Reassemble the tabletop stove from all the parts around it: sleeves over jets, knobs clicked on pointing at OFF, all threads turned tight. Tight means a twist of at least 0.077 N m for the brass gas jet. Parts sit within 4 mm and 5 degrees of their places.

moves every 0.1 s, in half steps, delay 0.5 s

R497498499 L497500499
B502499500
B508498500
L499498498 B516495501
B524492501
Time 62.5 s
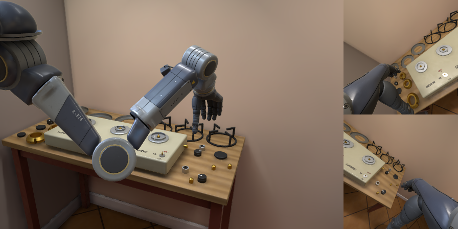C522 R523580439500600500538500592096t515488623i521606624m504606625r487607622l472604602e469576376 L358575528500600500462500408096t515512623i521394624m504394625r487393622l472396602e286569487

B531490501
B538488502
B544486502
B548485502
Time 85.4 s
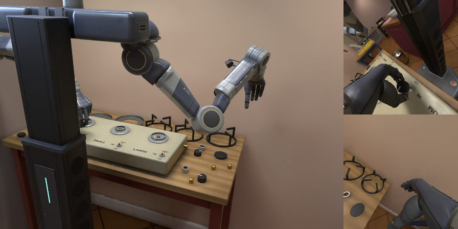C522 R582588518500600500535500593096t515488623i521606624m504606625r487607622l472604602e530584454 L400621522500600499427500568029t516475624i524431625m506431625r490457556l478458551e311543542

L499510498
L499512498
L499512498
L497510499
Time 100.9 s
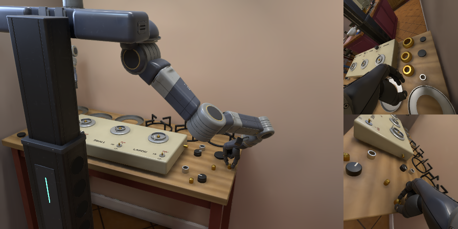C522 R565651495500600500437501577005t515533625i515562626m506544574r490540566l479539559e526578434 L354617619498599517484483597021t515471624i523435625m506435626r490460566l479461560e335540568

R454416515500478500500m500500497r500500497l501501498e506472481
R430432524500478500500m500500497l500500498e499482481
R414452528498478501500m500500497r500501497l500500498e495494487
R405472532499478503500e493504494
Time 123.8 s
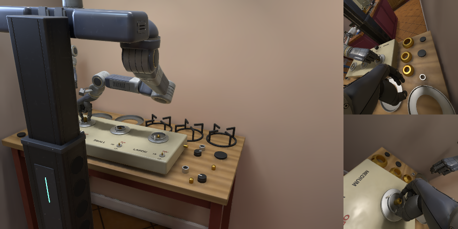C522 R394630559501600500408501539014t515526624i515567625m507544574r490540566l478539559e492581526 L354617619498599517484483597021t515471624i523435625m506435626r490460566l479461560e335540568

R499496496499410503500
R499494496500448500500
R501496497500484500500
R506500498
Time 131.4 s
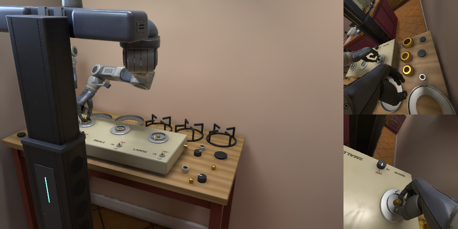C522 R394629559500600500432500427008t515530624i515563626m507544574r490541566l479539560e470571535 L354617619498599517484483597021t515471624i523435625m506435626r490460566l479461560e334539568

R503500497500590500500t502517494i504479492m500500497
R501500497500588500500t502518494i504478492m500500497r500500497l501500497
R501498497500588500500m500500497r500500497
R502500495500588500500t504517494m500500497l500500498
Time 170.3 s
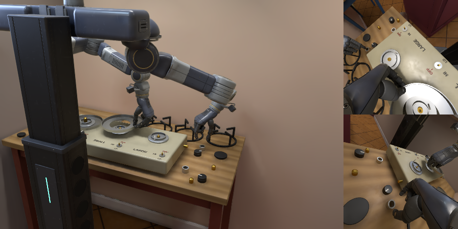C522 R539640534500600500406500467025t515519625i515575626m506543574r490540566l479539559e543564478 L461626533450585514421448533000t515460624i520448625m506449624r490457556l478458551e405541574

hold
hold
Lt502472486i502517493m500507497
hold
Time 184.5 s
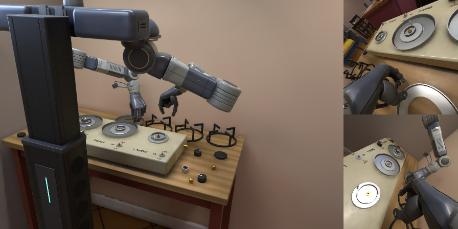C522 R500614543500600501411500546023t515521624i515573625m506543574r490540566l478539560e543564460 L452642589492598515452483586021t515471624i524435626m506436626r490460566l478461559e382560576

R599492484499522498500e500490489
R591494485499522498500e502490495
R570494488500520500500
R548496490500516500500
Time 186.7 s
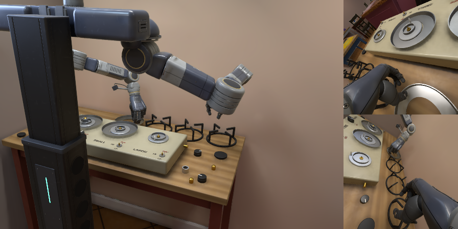C522 R550611535501600500437500578023t515521624i515573625m506543574r490540566l478539560e541560445 L452645589492598515452483586021t515471624i524435626m506436626r490460566l478461559e382561576

hold
hold
hold
Lt500495500i500506500m500506500
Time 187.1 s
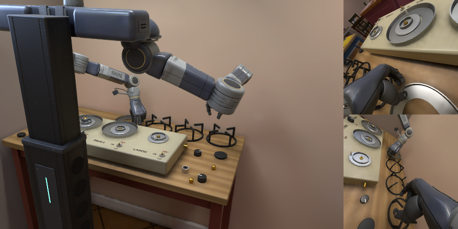C522 R550611535501600500437500578023t515521624i515573625m506543574r490540566l478539560e541560445 L452651589492599515452483586021t515471624i524435626m506436626r490460566l478461559e385565574

hold
Lt500495500i500506500m500506500
Lt500495500i500506500m500506500
Lt500495500i500506500m500506500
Lt500495500i500506500m500506500
Lt500495500i499506500m500505500
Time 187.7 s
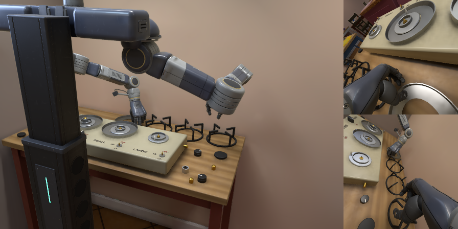C522 R550611535501600500437500578023t515521624i515573625m506543574r490540566l478539560e541560445 L452652589492598515452483586021t515471624i524435626m506436626r490460566l478461559e385566573

Lt500495500m500501499
L499494498507500502500t500494497i499504498m500504497
L499484496518500508500t502483493i498508496m499509495r500500498l501499498
L500476496521500511500t503474488i497512494m499513493r500500497e501462515
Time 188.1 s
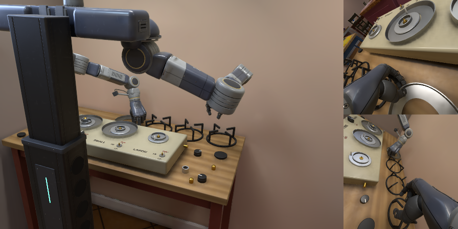C522 R550611535501600500437500578023t515521624i515573625m506543574r490540566l478539560e541560445 L452652589492598515452483586004t515464625i524444626m506445626r490460566l478461559e385566573

L500474496519500512500t503472487i496513494m499513493l501499497
L500474496519498510500r500500497
R497498499 L500474496518498508500r500500497l501500498
L497468497514500508500l500500498
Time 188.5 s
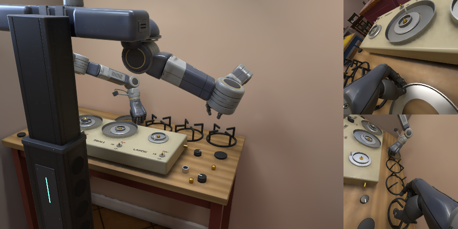C522 R550611535501600500437500578023t515521624i515573625m506543574r490540566l478539560e541560445 L452652589491598517452481586000t515461625i524448626m506447626r490460566l478461559e385565574

L499456496506500504500r500500497l500500498
L502436489503498501500
L510416477500496500500r500499497l500499498e495450510
L523414459500494500500e507446508
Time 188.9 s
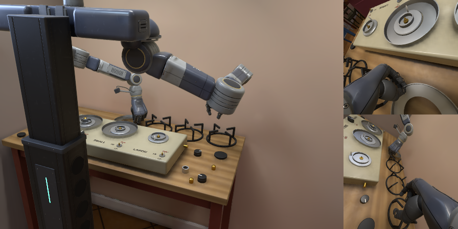C522 R550611535501600500437500578023t515521624i515573625m506543574r490540566l478539560e541560445 L452647589483593532454464581000t515461624i522449625m507449625r490460563l479460557e385558577

L536428437e527458503
L545450421500496500500t503472486m498511494r500499498l500499498e540470498
L548468413500494500500
L551480408
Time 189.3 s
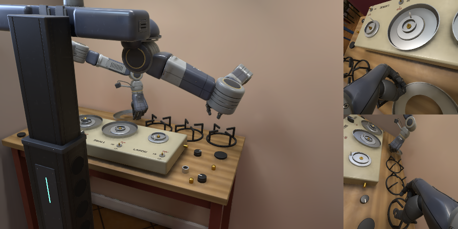C522 R550611535501600500437500578023t515521624i515573625m506543574r490540566l478539560e541560445 L452637588480591537455458579000t515461624i522449625m507449625r490460560l479460554e384551578

L552486407500496500500m503508496r500499499
L552488407500496500500e571490479
L552488407500496500500
L552486407500494500500t501472487m500509495r499499500
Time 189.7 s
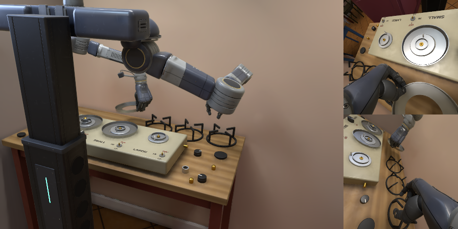C522 R550611535501600500437500578023t515521624i515573625m506543574r490540566l478539560e541560445 L460622576479591536452458577000t515461624i522449625m505450624r490459558l478459552e388541579

L551484410
L551486408500496500500e572494458
L551486408500496500500e570492454
L552488407502496499500e570496448
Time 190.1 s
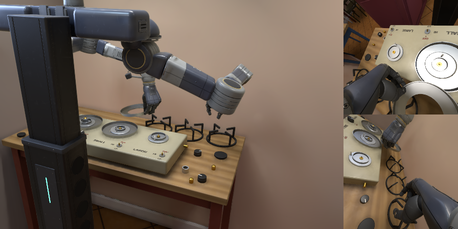C522 R550611535501600500437500578023t515521624i515573625m506543574r490540566l478539560e541560445 L472619556477591535450458576000t516460624i522448625m505450624r490458556l478458551e401539576

L551490408502494499500e570500441
L550488412e561498440
L546496418499496498500t500472487m501509496e557504437
L535506435500496500500
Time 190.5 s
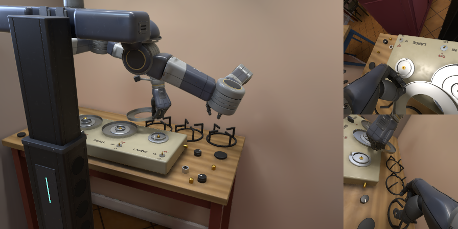C522 R550611535500600500437500578023t515521624i515573625m506543574r490540566l478539560e541560445 L483616536475591534447458574000t516461624i522448625m505450624r490457556l478458551e416538569

L521514460500496500500
L507516480
L502506493
L497500499
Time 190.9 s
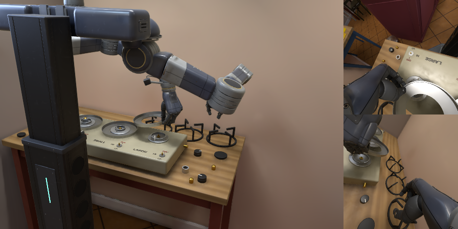C522 R550611535501600500437500578023t515521624i515573625m506543574r490540566l478539560e541559445 L495614517474590534445457572000t516460624i522448625m505450624r489457556l478458551e431538557

hold
Lt499472486m498510494
hold
L497500499
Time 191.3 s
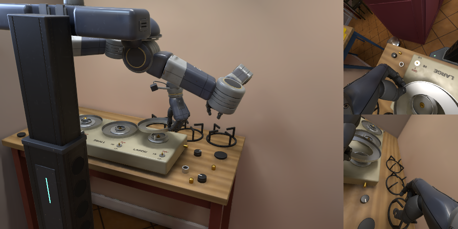C522 R550611535501600500437500578023t515521624i515573625m506543574r490540566l478539560e541559446 L501617506473591533443458570000t516461624i522448625m507449625r489457556l478458551e437540548

L503506503505500502500
L508514505508500505500i499512495m497511494
L507520502509500507500
L504522500508500505500
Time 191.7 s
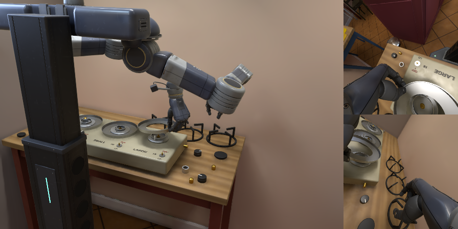C522 R550611535501600500437500578023t515521624i515573625m506543574r490540566l478539560e541559446 L501617506474591533443458570000t515461624i522448625m508449625r489457556l478458551e437540548

L500522500508500505500i498508496m496512493
L497524499508500505500
L497524499
L499524498
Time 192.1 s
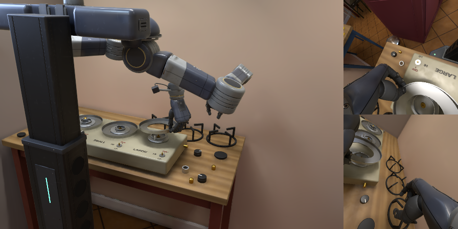C522 R550611535501600500437500578023t515521624i515573625m506543574r490540566l478539560e541559446 L502618507472589536444455569000t515461624i522449625m509449625r489457556l478458551e439541546

L497524499
L497522497t501472487i497507498m496513493
L497522497
L497522499e503510490
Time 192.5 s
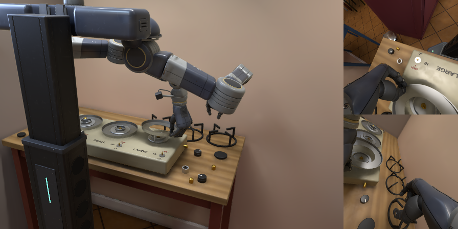C522 R550611535501600500437500578023t515521624i515573625m506543574r490540566l478539560e541559446 L503624508468586541446448566000t515461624i525450625m509449625r489457556l478458551e442544540

L498518501t501472486i497509496e506506489
L497512499
L497506499
hold
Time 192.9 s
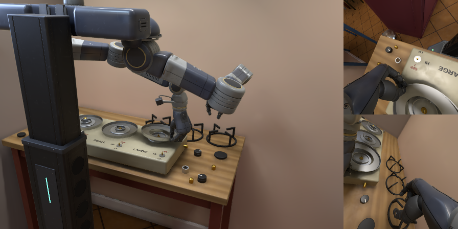C522 R550611535501600500437500578023t515521624i515573625m506543574r490540566l478539560e541559446 L503629508468585541446448566000t515460624i525449625m509449625r489457556l478458551e442547538

hold
hold
Lt502472487i498510496m496514493
L496498500
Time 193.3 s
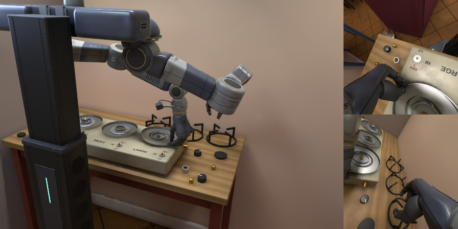C522 R550611535501600500437500578023t515521624i515573625m506543574r490540566l478539560e541560446 L503634508468585541446448566000t515460624i523449625m509449625r489457556l478458551e443549537

L495496498
L494496496t502472486i497508496m496514492
L493498494
L494500496
L495500498
Li498510496m497513492
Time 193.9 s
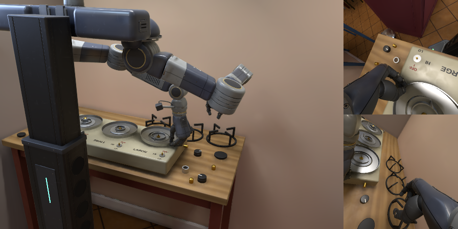C522 R550611535501600500437500578023t515521624i515573625m506543574r490540566l478539560e541560446 L503634508468585541446448566000t515460624i524449625m509449625r489457556l478458551e443549537

hold
hold
Lt503472486i498509497m498512494
Lt502478491i498506498m498509496
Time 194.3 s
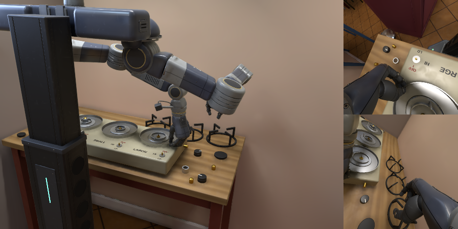C522 R550611535501600500437500578023t515521624i515573625m506543574r490540566l478539560e541560446 L503634507468585541446448566000t515460624i523448625m508449625r489457556l478458551e442549537

Lt500492497i499502499m499503498
L497496499t500501500i500499500m501500500
L497496499t500502500i500498500m501498500
L497492499t500503500i500497500m501497500
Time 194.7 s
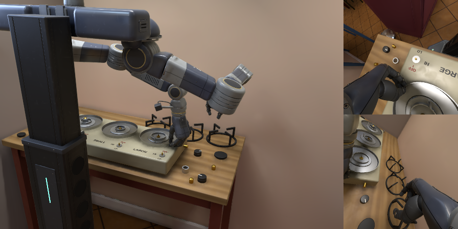C522 R550611535501600500437500578023t515521624i515573625m506543574r490540566l478539560e541560446 L503634507468585541446448566000t515460624i524448625m507449625r489457556l478458551e442549537

L496474500t500503500i500496500m500496500
L491454505500498500500t500511500i500487500m500486500r500502503l501502502
L469450527497492497500t500519500i500481500m500479500r500502506l500501503
L445456551493486494500t500525500i500476500m500477500r500501504l501502506e452464587
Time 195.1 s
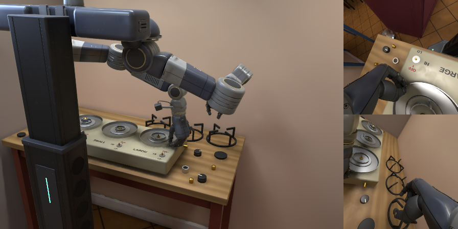C522 R550611535501600500437500578023t515521624i515573625m506543574r490540566l478539560e541560446 L503634507468585541446448566000t515462624i524448625m506449625r489457556l478458551e442549537

L428470570492482495500t500527500i499473500m500473500r500500503e434468596
L422484575492482495500t500527500i499472500m499473500r500500502l500500502e423480589
L421490573493482494500i499483500m499479500l500500502e414484582
L422492570493482494500i500490499r500500502e411490570
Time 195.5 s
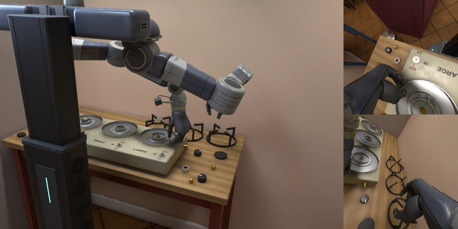C522 R550611535500600500437500578023t515521624i515573625m506543574r490540566l478539560e541560446 L501627508468585541445448565015t515469625i525439625m507439625r490458558l478459552e442546540

L425492572494482496500r500500502l501501503e405490564
L425490573495482493500r500500502l501500501e402492552
L421492573495482493500i500499500r500500502l501500501e394490547
L423490574495482493500e394486536
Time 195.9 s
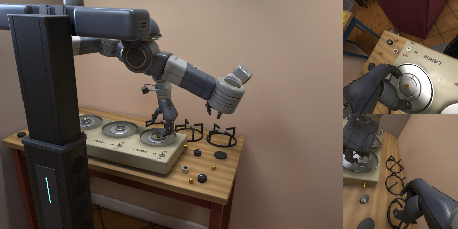C522 R550611535501600500437500578023t515521624i515573625m506543574r490540566l478539560e541559446 L487622523467589531434455561082t515502625i524405626m507406626r490459562l478460557e427539560

L421494573495482493500r500501501e390496527
L423490572495482493500e387496517
L423494572495484493500e386500509
L423494572495484493500e390502499
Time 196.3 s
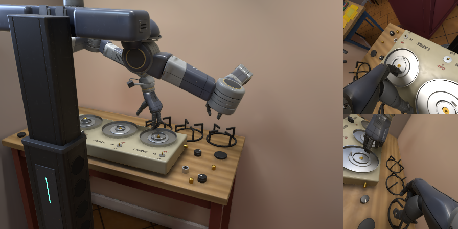C522 R550611535500600500437500578023t515521624i515573625m506543574r490540566l479539560e541560445 L472621536468592524426460554093t515508624i524400625m506399626r490459564l479461559e406537574

L423492572497482493500e393502489
L423492574497482493500e397502482
L423492572497484493500e403504475
L423492572497482493500e411508470
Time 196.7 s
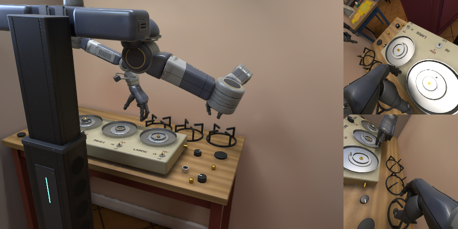C522 R550611535501600500437500578023t515521624i515573625m506543574r490540566l479539560e541560445 L454619554471594515416467543094t515507624i524399625m506399626r490460566l479461559e381535580

L423492572497482493500e418514465
L423492572496482491500e426516462
L423492572498482490500e436514462
L423492572499482492500e445518463
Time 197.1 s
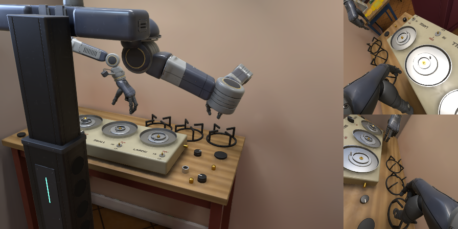C522 R550611535501600500437500578023t515521624i515573625m506543574r490540566l478539560e541560445 L438617570475596509409474533094t515507624i524399625m506399626r490460566l479461559e357535578

L423492572499484492500e455516466
L423494572499484492500e463514469
L423492572499482492500
L422492570499482492500
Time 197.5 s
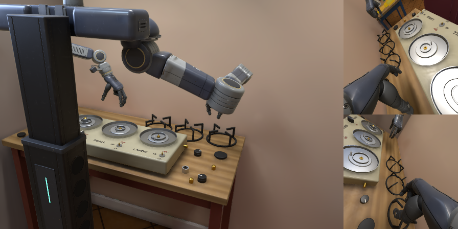C522 R550611535501600500437500578023t515521624i515573625m506543574r490540566l479539560e541560445 L421616586481598504404481520094t515507624i524399625m506399626r490460566l479461559e338537570

L423492572501482491500e485514484
L425494572501482491500
L426494569501484491500
L432492562501484491500
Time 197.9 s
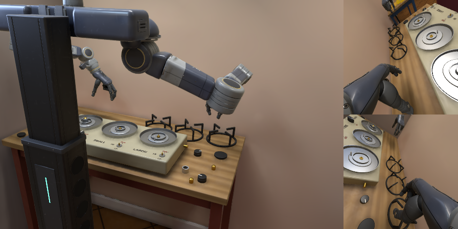C522 R550611535501600500437500578023t515521624i515573625m506543574r490540566l478539560e541560445 L407615600487599501401487510094t515507624i524399625m506399626r490460566l479461559e327541562

L446494549502484493500e503506503
L462496534500488496500
L479496517501494497500
hold
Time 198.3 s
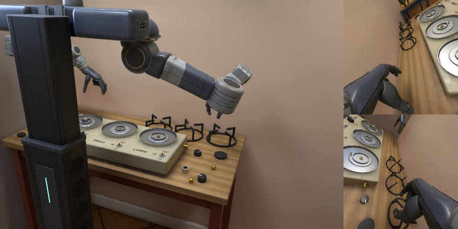C522 R550611535501600500437500578023t515521624i515573625m506543574r490540566l478539560e541560445 L391613616494600500400494496094t515507624i524399625m506399626r490460566l479461559e323545558

hold
hold
hold
hold
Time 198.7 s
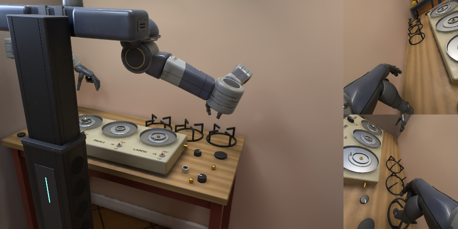C522 R550611535501600500437500578023t515521624i515573625m506543574r490540566l479539560e541560445 L378612628500600499401500485094t515507624i524399625m506399626r490460566l479461559e323547558

R499494498 L499494498
R499482498e501482504 L499482498e503482503
R499468498e501466504 L499468498e503468503
R499466498e501464504 L499466498e503464503
R499476496e501476504 L499476498e503476503
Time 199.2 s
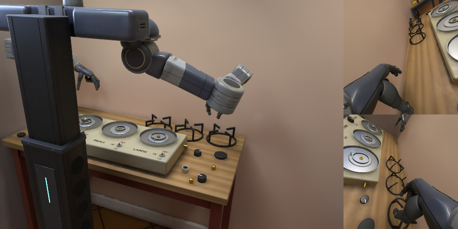C522 R550611535501600500437500578023t515521624i515573625m506543574r490540566l479539560e541560445 L378612628500600500401500485094t515507624i524399625m506399626r490460566l479461559e323548558

hold
hold
hold
hold
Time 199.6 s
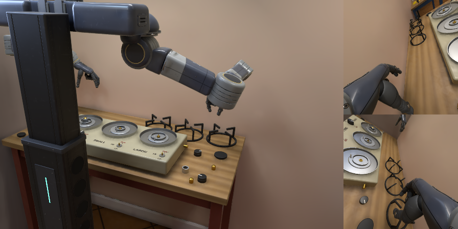C522 R550607535501600500437500578023t515521624i515573625m506543574r490540566l478539560e541556445 L378608628500600500401500485094t515507624i524399625m506399626r490460566l479461559e323544558

hold
R499498498 B498499500
B490495500
B478488500
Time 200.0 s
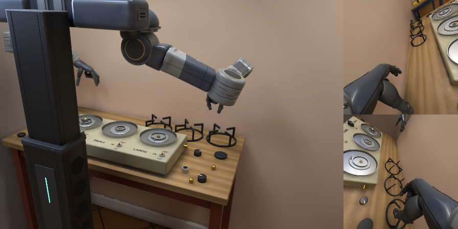C522 R550604535501600500437500578023t515521624i515573625m506543574r490540566l479539560e541553445 L378605628500600500401500485094t515507624i524399625m506399626r490460566l479461559e323541558

B465482499
B455477499
B450475499
B450475499
B456478499
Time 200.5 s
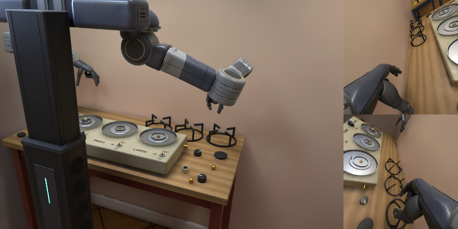C522 R550604534501600500437501578023t515521624i515573625m506543574r490540566l478539560e542553444 L378606627500600499401500485094t515507624i524399625m506399626r490460566l479461559e323541556

B466483500
B479489500
hold
hold
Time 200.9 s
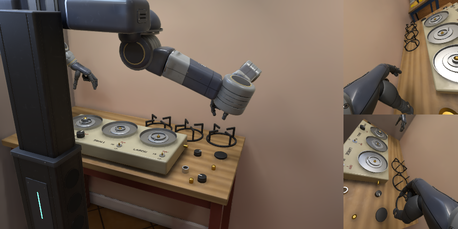C522 R552604516501600500438501578023t515521624i515573625m506543574r490540566l478539560e543553423 L380605610500600500401500485094t515507624i524399625m506399626r490460566l479461559e325540536

hold
hold
hold
hold
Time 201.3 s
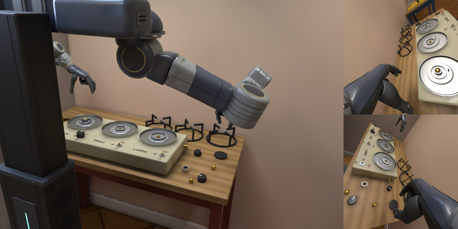C522 R555604495500600501438500578023t515521624i515573625m506543574r490540566l478539560e546553406 L383605588500600500401500485094t515507624i524399625m506399626r490460566l479461559e328541519

hold
hold
hold
hold
